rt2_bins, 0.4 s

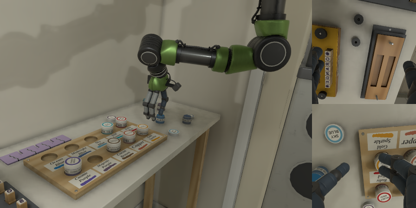R 340 -146 88, 0 3 -100, -1 100 3, 47, tips 0 -33 146, 12 32 147, -12 31 147. L 409 640 118, -7 -8 -99, -100 -5 7, 126, tips 0 75 145, 12 -74 147, -12 -74 147. Base. Camera -63 523 378, 49 -81 -31, -84 -54 8

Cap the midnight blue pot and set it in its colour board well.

0 123 56 128 127 130 83 160 128 128 128 128 128 128 128 128 128 128 128 128 128 128 128 0 128 128 128 128 128 128 128 128 128 128 128 128
